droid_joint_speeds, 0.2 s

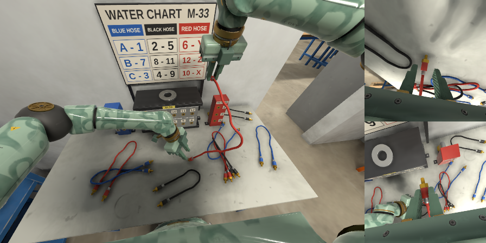R joints 115 36 -89 98 132 -113 99, 513 -158 374, 25 2 -97, 1 -100 -1, 14. L joints 86 13 -110 90 116 -55 145, 394 -56 67, -20 -41 -89, 89 -46 2, 32. Torso joints 365. Base. Camera 135 -9 580, 66 -8 -75, -12 -99 0

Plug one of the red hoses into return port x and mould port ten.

[0.00, -0.01, 0.00, 0.00, 0.00, 0.00, 0.01, 1.00, -0.14, -0.28, -0.09, -0.27, -0.08, 0.01, 0.09, 0.71, 0.000, 0.000, 0.000, 0.00]
